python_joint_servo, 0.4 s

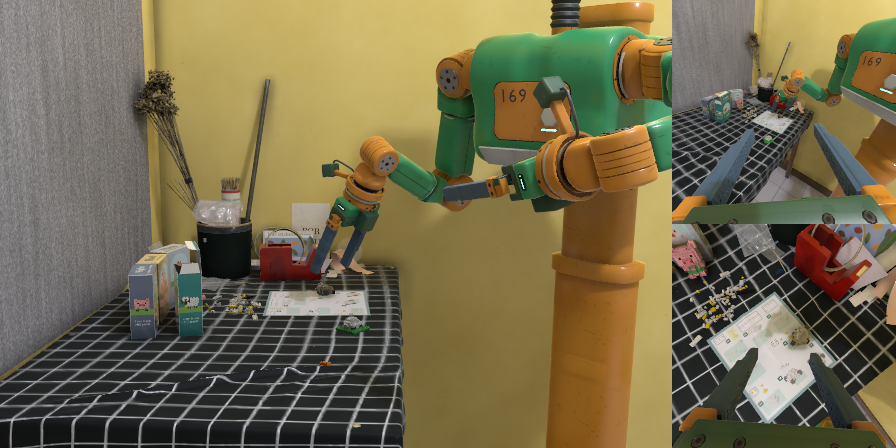R joints -17 14 9 133 -12 -111 -105, 237 -338 74, 7 -46 -89, -99 -11 -2, 69. L joints 72 46 -83 55 -20 95 -88, 366 99 274, -29 -94 -20, -94 23 25, 80. Torso joints 796. Camera 1075 654 378, -64 -75 -18, -76 65 0
right.servo_j([-0.295, 0.240, 0.157, 2.321, -0.211, -1.938, -1.832])
right.gripper.move(0.069)
left.servo_j([1.264, 0.796, -1.454, 0.959, -0.346, 1.658, -1.543])
left.gripper.move(0.080)
torso.move(0.796)

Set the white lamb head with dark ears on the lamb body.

right.servo_j([-0.187, 0.194, 0.305, 2.190, -0.257, -2.007, -1.752])
left.servo_j([1.262, 0.794, -1.455, 0.956, -0.347, 1.659, -1.546])
torso.move(0.797)
